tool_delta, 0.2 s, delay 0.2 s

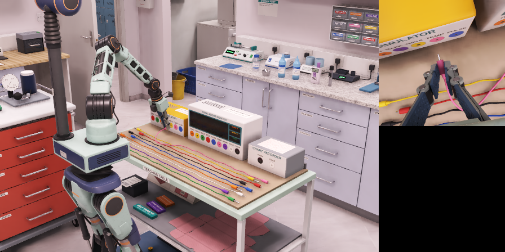R -132 952 2444, 24 94 24, 69 1 -72, 12. Base. Camera 1036, 0 36 93, 100 0 0

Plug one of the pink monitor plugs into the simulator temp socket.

R504501513500500501488 B500500500
